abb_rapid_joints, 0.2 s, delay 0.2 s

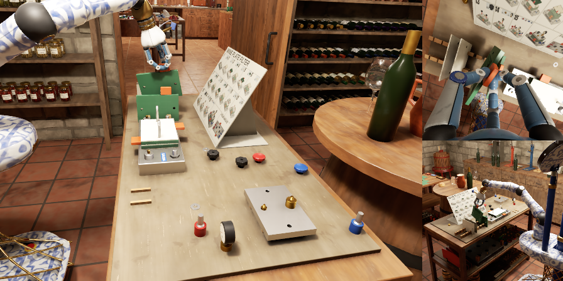R joints 22 59 85 64 112 -79 -37, 682 154 226, 34 13 -93, -13 -97 -18, 3, tips 0 -14 145, 3 6 145, -7 6 143. Torso joints 482. Base. Camera 594 -962 479, 22 87 -45, 97 -23 4
MoveAbsJ [21.6,59.1,84.7,63.8,112.0,-79.0,-37.5], vmax, fine, tool0;
g_MoveTo 3.4;
Set_thumb [0.0,-13.5,145.5];
Set_index [2.6,6.0,145.0];
Set_middle [-7.0,5.8,143.3];
Set_torso [481.6];
Set_base [0.0,0.0,0.0];

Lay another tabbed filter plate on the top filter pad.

MoveAbsJ [46.7,61.5,97.7,82.3,112.3,-56.4,-20.3], vmax, fine, tool0;
g_MoveTo 38.1;
Set_thumb [0.0,18.7,122.7];
Set_index [-29.6,-17.8,107.4];
Set_middle [24.9,-14.6,111.4];
Set_torso [482.8];
Set_base [-0.2,0.0,0.0];
